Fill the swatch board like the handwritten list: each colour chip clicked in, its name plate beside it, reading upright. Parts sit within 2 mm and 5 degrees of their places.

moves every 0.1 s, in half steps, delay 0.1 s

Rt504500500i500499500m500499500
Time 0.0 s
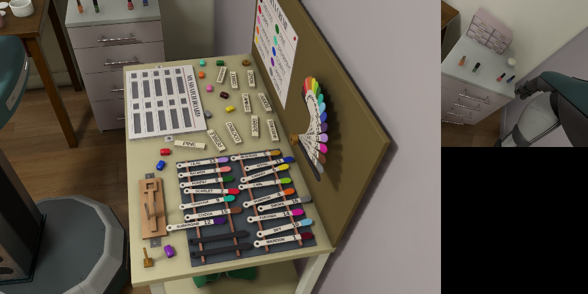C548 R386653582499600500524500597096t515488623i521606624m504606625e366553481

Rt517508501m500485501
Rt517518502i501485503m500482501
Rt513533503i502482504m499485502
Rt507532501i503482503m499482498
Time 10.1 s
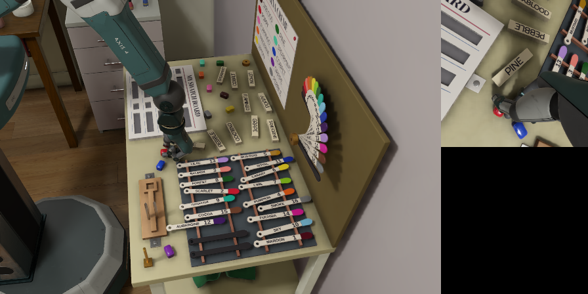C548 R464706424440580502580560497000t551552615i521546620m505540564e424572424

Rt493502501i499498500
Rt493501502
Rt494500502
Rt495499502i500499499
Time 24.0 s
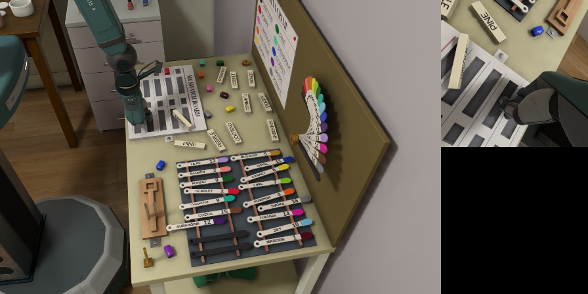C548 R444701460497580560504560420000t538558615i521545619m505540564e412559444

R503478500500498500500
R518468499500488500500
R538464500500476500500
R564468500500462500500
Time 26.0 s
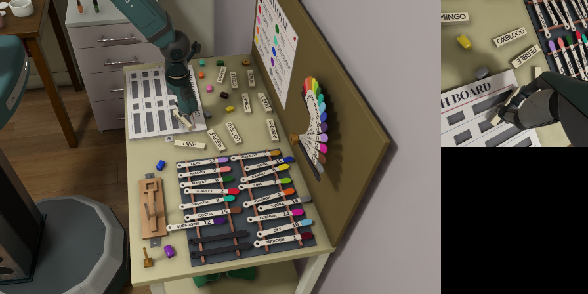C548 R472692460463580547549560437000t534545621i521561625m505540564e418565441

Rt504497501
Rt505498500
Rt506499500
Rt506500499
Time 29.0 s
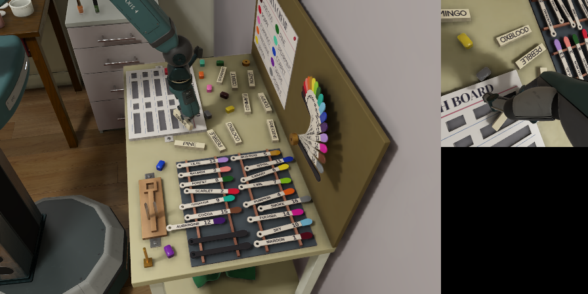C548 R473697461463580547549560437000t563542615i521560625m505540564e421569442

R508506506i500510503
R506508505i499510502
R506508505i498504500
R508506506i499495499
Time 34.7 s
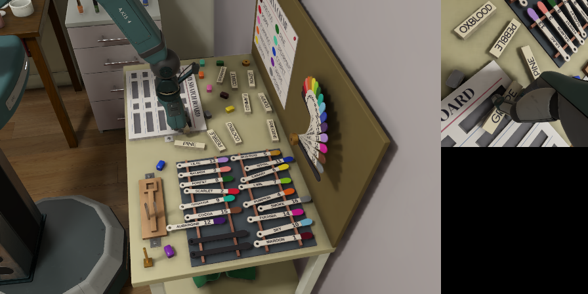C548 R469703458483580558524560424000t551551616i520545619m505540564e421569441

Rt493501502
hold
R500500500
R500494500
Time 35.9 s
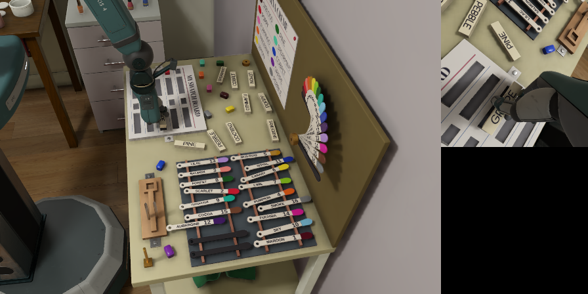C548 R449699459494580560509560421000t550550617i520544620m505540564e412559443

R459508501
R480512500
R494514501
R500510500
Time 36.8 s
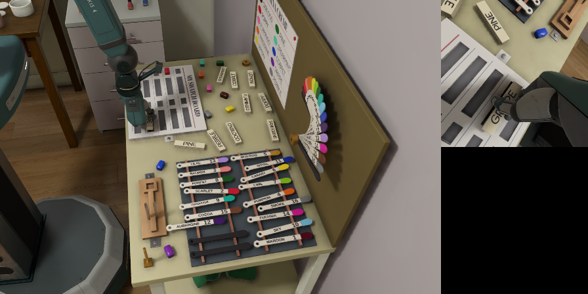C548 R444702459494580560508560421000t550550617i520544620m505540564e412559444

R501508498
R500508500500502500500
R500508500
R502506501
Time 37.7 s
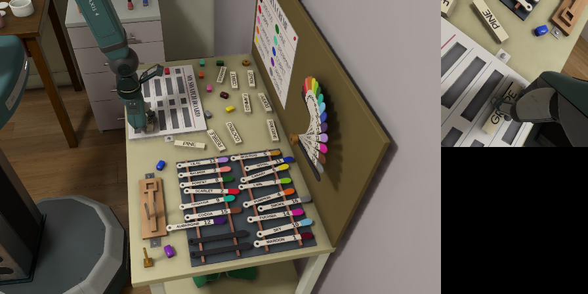C548 R444704459496580560506560420000t550549617i520542619m505540564e414561444

R500502500t492500501
Rt494500501
Rt494501501
hold
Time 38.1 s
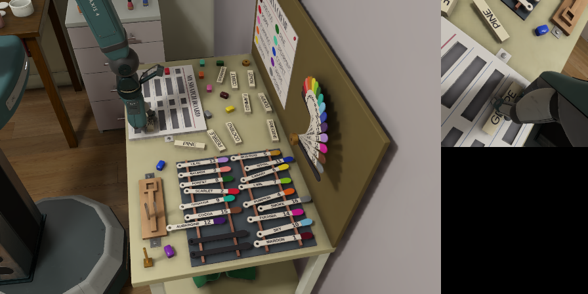C548 R445704459496580560506560420000t550548617i520543619m505540564e414561444

hold
Rt505489502
hold
Rt505489502
Rt507489500
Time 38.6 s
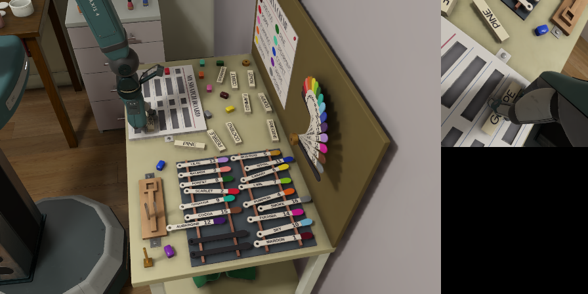C548 R444704459496580560506560420000t554539619i520542619m505540564e414561444

Rt507493499
Rt508496498
Rt508500497
Rt508501496
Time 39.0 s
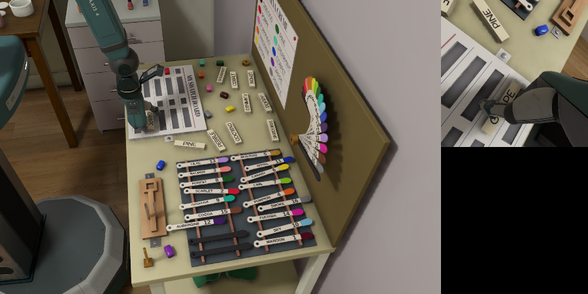C548 R444704459496580560506560420000t562532618i520542619m505540564e414561444

Rt508501496
Rt507501496
Rt506501496
hold
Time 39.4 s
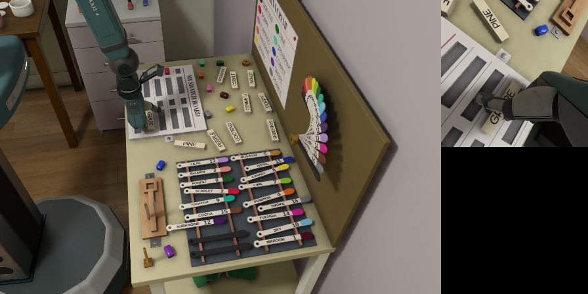C548 R444704459496580560506560420000t573533612i520542619m505540564e414561444

hold
R498500499t501500500
R496496499
R497488500
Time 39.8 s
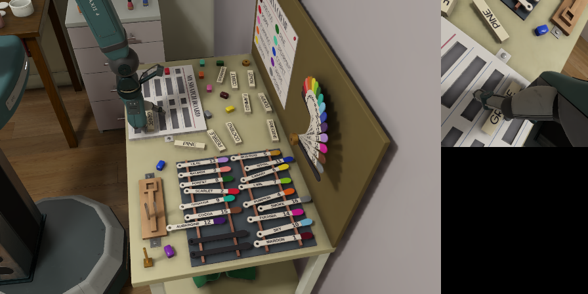C548 R444704459496580560506560420000t576533610i520543619m505540564e414561444

R500482500t497502501
R506478502t493505503
R515480504500502500500t491506503
R533486510500504500500t492506502
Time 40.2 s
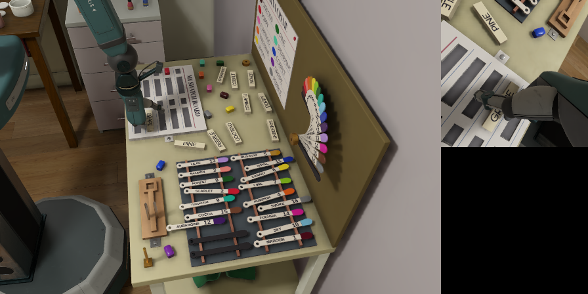C548 R445700460496580560506560420000t571536613i520543619m505540564e411558444

R556494516500506500500t494505501
R577500522500508500500
R593502528500508500500
R602500529500508500500t499501500
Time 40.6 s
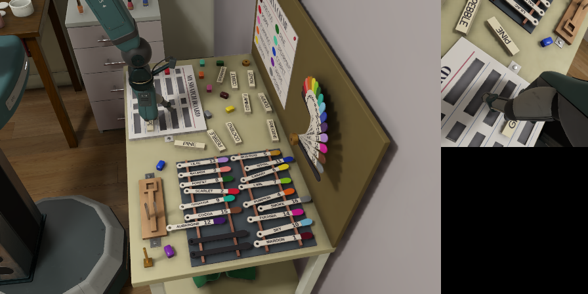C548 R458699463499580560502560420000t564542614i520543619m505540564e415563445

R606500530500508500500
R606500530500508500500
R603500531500508500500
R605500529
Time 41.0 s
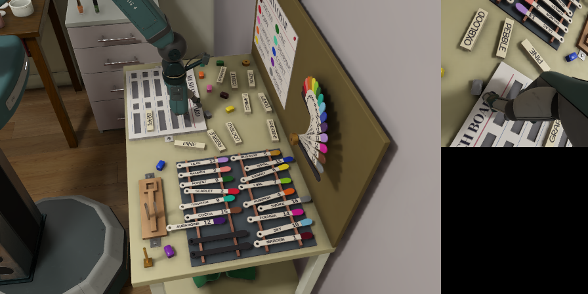C548 R480699470501580560497560420000t563542614i520543619m505540564e423573448

R605500529
R606500527
R603498528
R593498525
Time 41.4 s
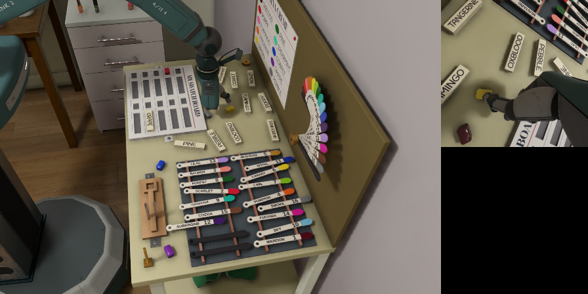C548 R499699475502580560495560420000t563542614i520543619m505540564e429585449

R579500522
R556500516
R533502510
R515500504
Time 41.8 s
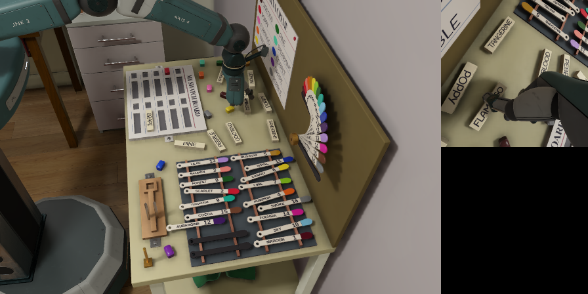C548 R516700480502580560495560420000t563542614i520543619m505540564e434603451

hold
hold
hold
R501506498t500498500
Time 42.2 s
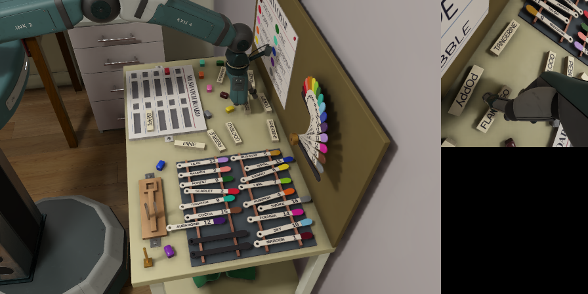C548 R518700480503580560496560420000t563542614i520543619m505540564e435605451

R500514497501498498500
R500524497t500499500
R500528497500500500500t500501500
R500524500
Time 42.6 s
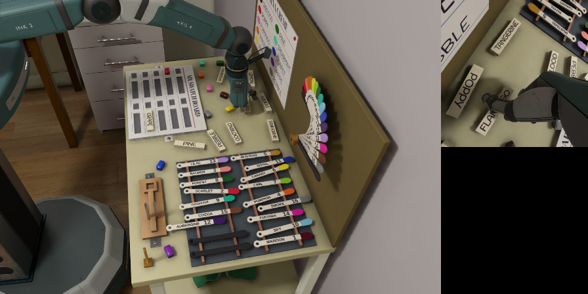C548 R518703480503580560497560420000t563541614i520543619m505540564e435608451

R500516500
R500508500
Rt500499500
hold
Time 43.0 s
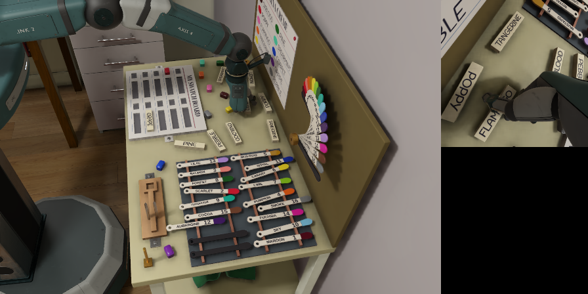C548 R518706480502580560497560420000t563542614i520543619m505540564e436610451

hold
Rt491509501
hold
Rt491509500
Rt492506500
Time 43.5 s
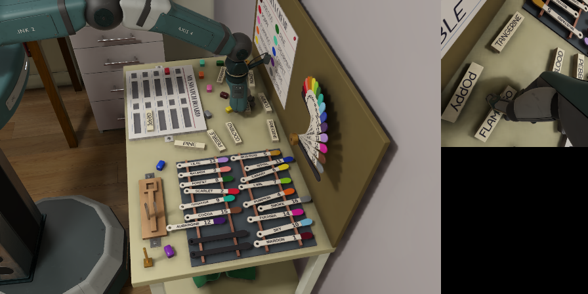C548 R518706480503580560497560420000t556547615i520543619m505540564e435610451

Rt492505500
Rt493505501
Rt493505500
Rt493504501
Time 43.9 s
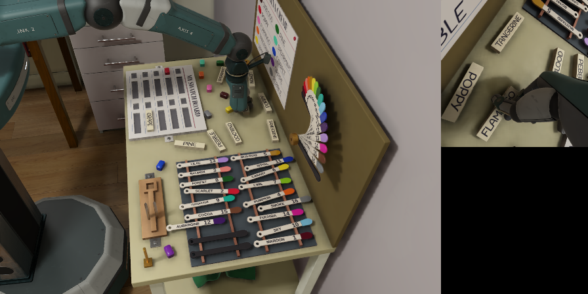C548 R518706480503580560497560420000t551551616i520544620m505540564e435610451

Rt493501502
Rt494499502
Rt494497503
hold
R500500500
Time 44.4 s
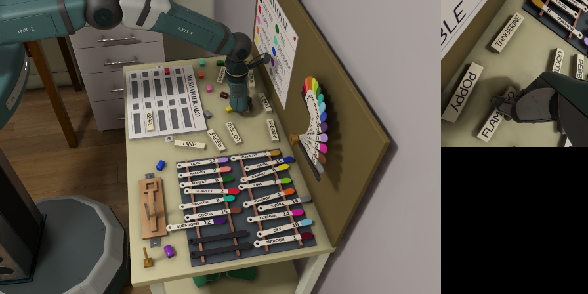C548 R518706480503580560497560420000t551549617i520543619m505540564e435610451

R500492500
R499480502
R493470502500498500500
R483468502
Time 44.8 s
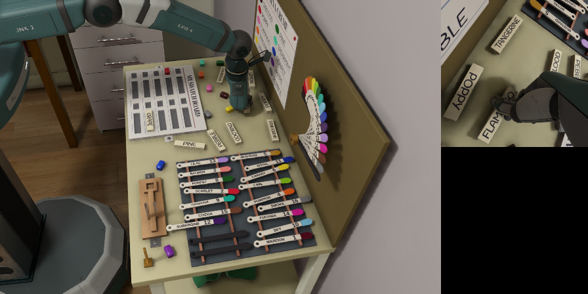C548 R517703480503580560497560420000t550549617i520543619m505540564e435608451

R465474508500496500500
R446486513500492500500
R422494518500490500500
R407498521500490500500
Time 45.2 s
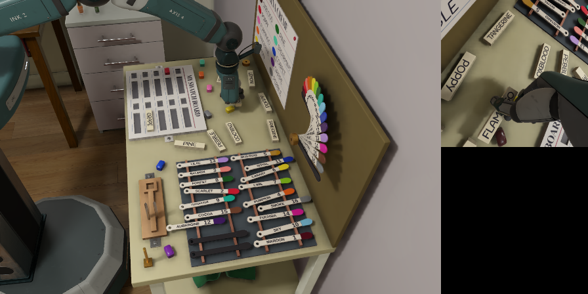C548 R506699482500580560501560420000t550549617i520543619m505540564e431592453

R399500522500490500500
R395500524499492502500
R395500524499492502500
R396500525499492502500
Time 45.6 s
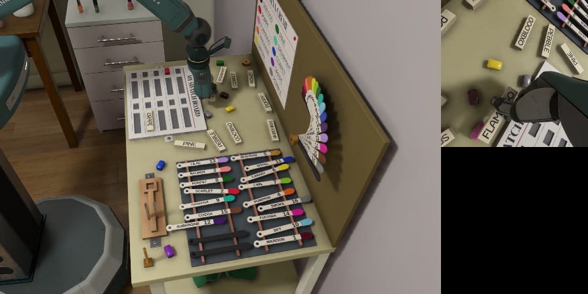C548 R484699488496580560506560420000t550549617i520543619m505540564e423577456

R396500525
R396500525
R396500525
R400500523
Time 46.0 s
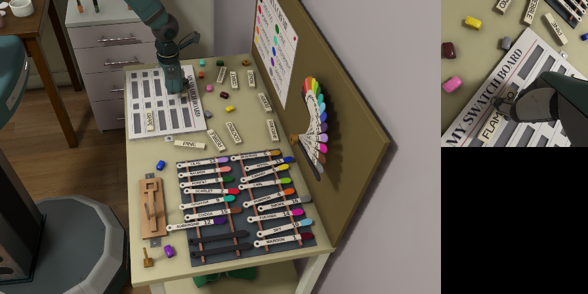C548 R462699493495580560507560421000t550549617i520543619m505540564e414568461

R415500520
R434500516
R456502511
R475506506
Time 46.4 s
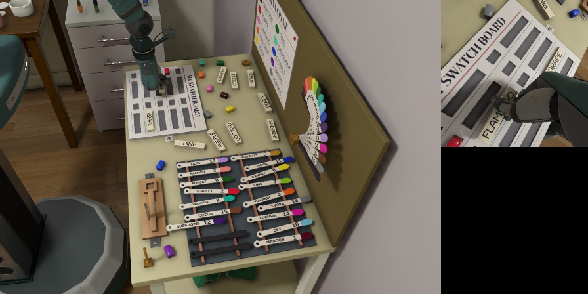C548 R448699496495580560507560421000t550549617i520543619m505540564e408564464

R490510500
R498512499
R502508501
hold
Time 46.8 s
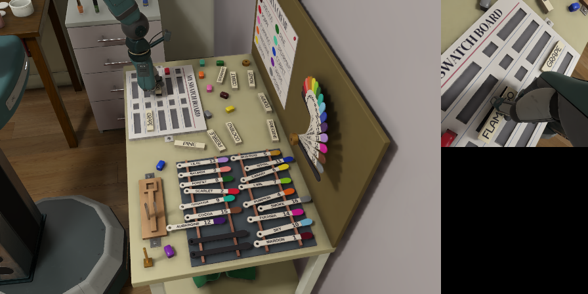C548 R446701497495580560507560420000t550549617i520543619m505540564e408564465

R500500500
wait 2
R501504498500504500500
R500510497500508500500
R500512497500508500500
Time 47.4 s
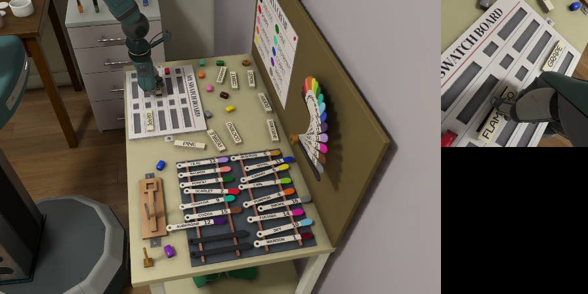C548 R446702497496580560506560420000t550549617i520543619m505540564e409565465

R498510499
R500506500
R500506500
R502506501
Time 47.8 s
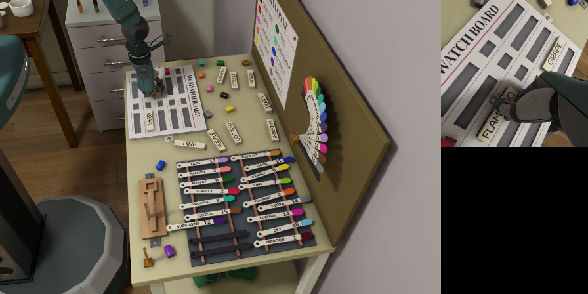C548 R446704496497580560503560420000t551548617i520542619m505540564e409566466

R502504504
R503504505
hold
R500500500
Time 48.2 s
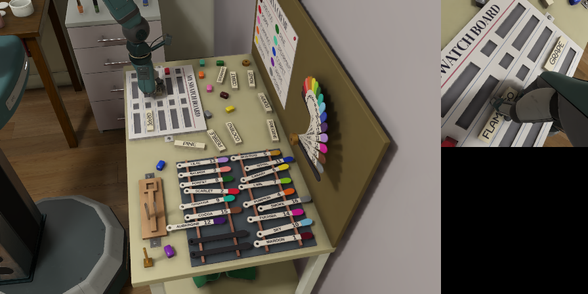C548 R447704497497580560503560420000t550548618i520542619m505540564e409567466

hold
R498500499
hold
hold
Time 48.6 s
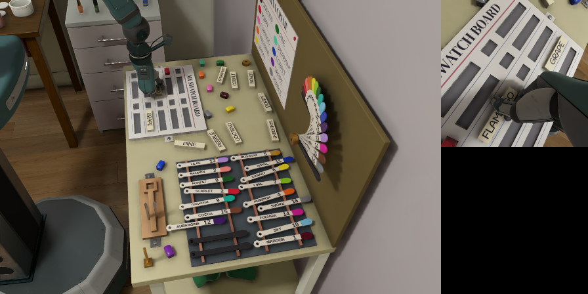C548 R447704497497580560503560420000t550548618i520542619m505540564e409567466

hold
Rt505489502i500499500
Rt503489503i500499500
Rt501488503i500501500
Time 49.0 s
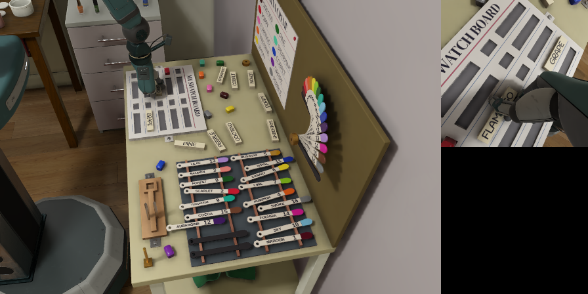C548 R446704497497580560503560420000t553541619i520541619m505540564e409566466

Rt504488501i500501500
Rt506491500
Rt506495499
Rt507498498
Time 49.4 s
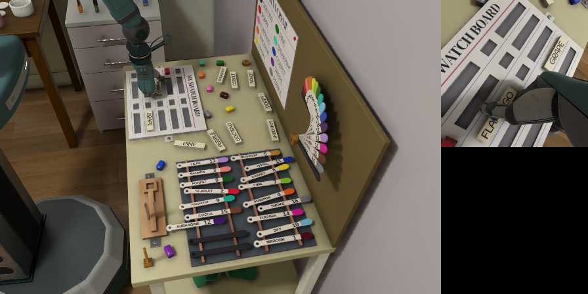C548 R446704497497580560503560420000t559529620i520542618m505540564e409566466

Rt508499497
Rt508500496
Rt508501496
Rt507501496
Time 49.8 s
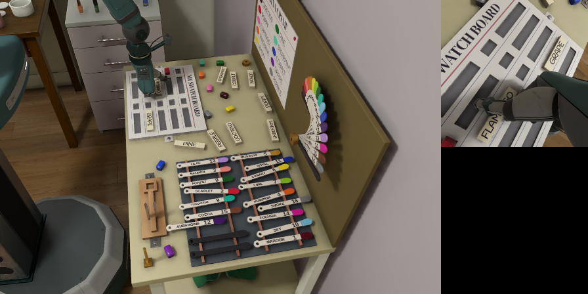C548 R446704497497580560503560420000t568529616i520542618m505540564e409566466

Rt505501497
Rt503501498
R498498499
R497494498
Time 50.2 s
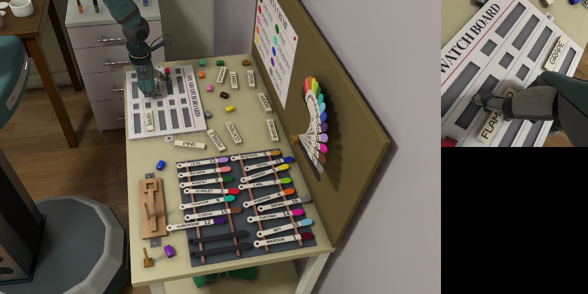C548 R446704497497580560503560420000t574530613i520542618m505540564e409566466

R497488498
R498480499t496505501
R500472500t493508502
R500468500t492509501
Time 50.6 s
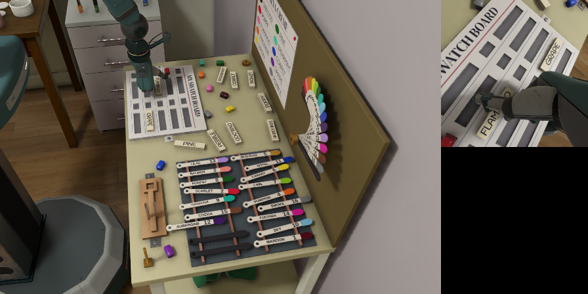C548 R446700497497580560503560420000t570534614i520542619m505540564e407563465

R500470500t494507501
R500476500t496505500
R500486500
hold
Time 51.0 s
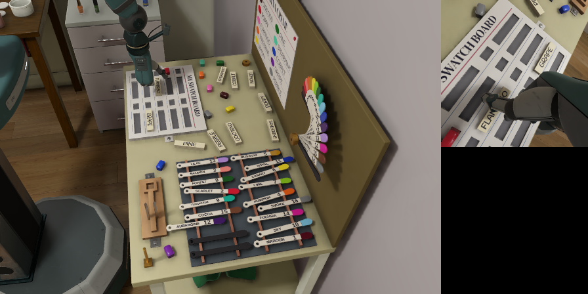C548 R446695497497580560503560420000t564542615i520542619m505540564e405560463

Rt499501500
hold
B501500500
B509500500
B524500500
